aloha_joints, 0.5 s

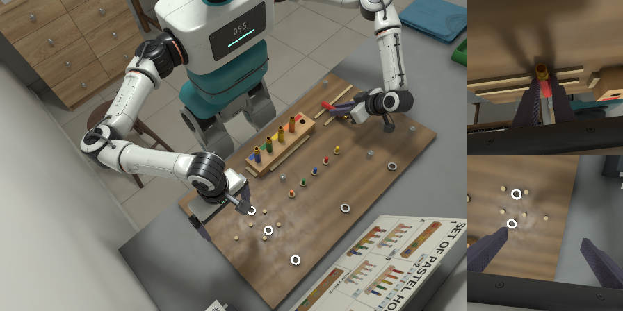R joints 91 58 -79 89 -90 102 -152, 494 -358 175, 0 0 -100, 6 -100 0, 128. L joints 92 25 -123 65 134 -98 35, 383 202 41, -71 -5 -71, 8 -100 0, 19. Torso joints 339. Base. Camera 809 -448 970, -48 24 -84, 62 77 -14
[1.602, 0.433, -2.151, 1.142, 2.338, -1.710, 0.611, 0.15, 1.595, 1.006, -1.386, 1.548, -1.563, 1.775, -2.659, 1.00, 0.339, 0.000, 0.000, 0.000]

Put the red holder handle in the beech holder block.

[1.667, 0.532, -2.083, 1.305, 2.321, -1.653, 0.554, 0.00, 1.595, 1.007, -1.386, 1.549, -1.563, 1.776, -2.658, 1.00, 0.339, 0.000, 0.000, 0.000]
